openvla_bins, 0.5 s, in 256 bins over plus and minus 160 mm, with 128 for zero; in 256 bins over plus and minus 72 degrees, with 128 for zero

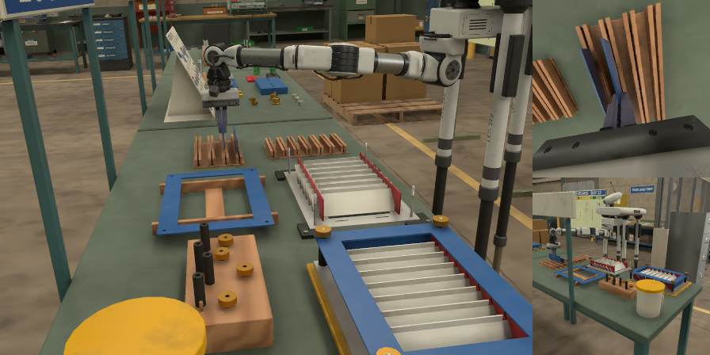R -136 -152 1550, 4 93 36, -99 8 -11, 2. Base. Camera 488, -3 -93 -36

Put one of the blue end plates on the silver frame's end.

164 112 61 128 148 136 0 128 128 128
